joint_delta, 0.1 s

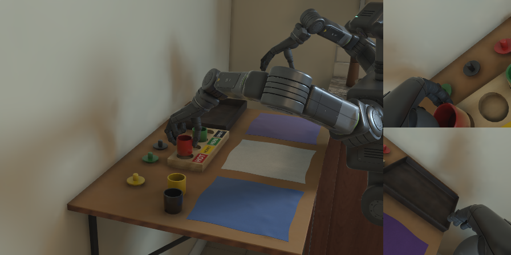R joints 117 56 -75 117 -94 88 -131, 454 -195 1084, 0 0 -100, 97 22 0, 96, tips 15 -12 123, 21 106 124, 4 106 125, -13 107 122, -28 104 102. L joints -23 122 30 110 82 -54 61, 515 356 975, 0 0 -100, -97 -22 0, 43, tips 15 -16 124, 23 -74 125, 6 -74 125, -10 -43 56, -22 -42 51. Torso joints 211. Base. Camera -210 1457 1531, 50 -79 -36, -84 -54 1

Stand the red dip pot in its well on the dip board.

L500500500499500501499485t501486497i499507499m501508498r500500500l501501501
